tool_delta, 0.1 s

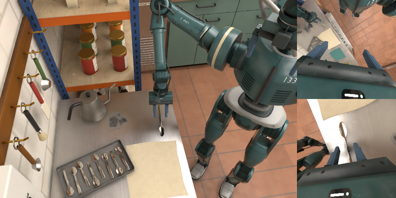R 60 1003 686, 2 94 -35, -100 1 -3, 43. L 334 468 497, 0 100 0, 81 0 -59, 110. Camera 1058, 0 79 62, 100 0 0

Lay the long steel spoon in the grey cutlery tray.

R498497512502504495500 L500500500
